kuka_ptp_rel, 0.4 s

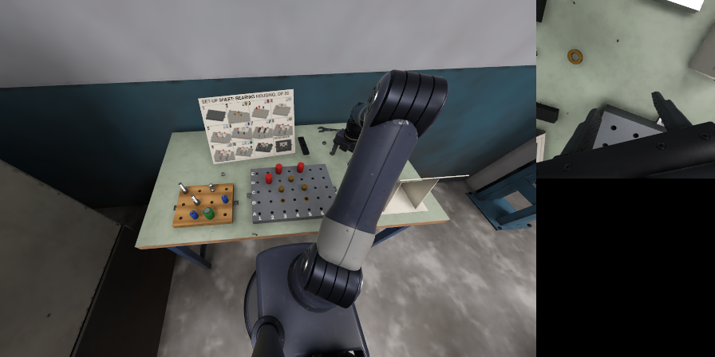R joints 26 45 76 0 60 24, 518 -225 95, 0 0 -100, -76 -65 0, 74. Torso joints 530. Base. Head -5 55. Camera 13 147 695, 57 -5 -82, -8 -100 0

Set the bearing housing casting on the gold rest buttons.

PTP_REL {A1 7.51, A2 8.72, A3 -15.43, A4 0.15, A5 6.54, A6 6.18}
